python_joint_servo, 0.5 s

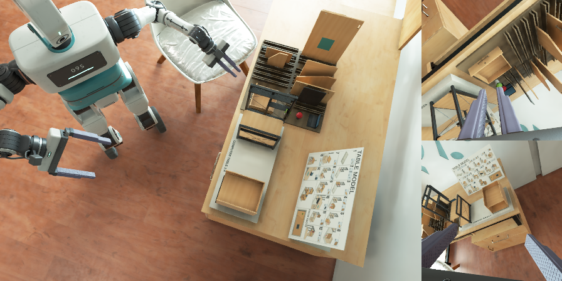R joints 99 47 -64 104 103 -71 -131, 505 -68 501, 38 65 -66, 35 -76 -55, 128. L joints -43 29 54 130 35 -64 -2, 313 602 191, 61 43 -67, -30 90 32, 19. Torso joints 381. Base. Camera 919 127 1482, -27 15 -95, 50 87 -1
right.servo_j([1.720, 0.819, -1.114, 1.816, 1.797, -1.241, -2.279])
right.gripper.move(0.128)
left.servo_j([-0.742, 0.507, 0.935, 2.273, 0.615, -1.122, -0.038])
left.gripper.move(0.019)
torso.move(0.381)
base.move(0.000, 0.000, 0.000)

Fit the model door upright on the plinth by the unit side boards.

right.servo_j([1.719, 0.821, -1.114, 1.817, 1.797, -1.240, -2.279])
left.servo_j([-0.739, 0.509, 0.931, 2.273, 0.608, -1.125, -0.033])
base.move(0.000, 0.000, 0.189)
